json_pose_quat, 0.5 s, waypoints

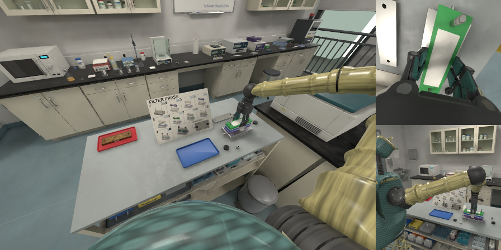R 671 -525 99, -1 0 -100, -98 -18 0, 56. Base. Head -14 44. Camera 130 -21 687, 70 -17 -69, -24 -97 0
{"arm": {"position": [0.671, -0.525, 0.099], "rotation": [0.000, -0.770, 0.639, 0.003], "gripper": 0.056}, "base": [0.000, 0.000, 0.000], "head": [-0.241, 0.768]}

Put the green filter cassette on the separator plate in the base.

{"arm": {"position": [0.670, -0.525, 0.096], "rotation": [0.000, -0.769, 0.639, 0.003], "gripper": 0.076}}
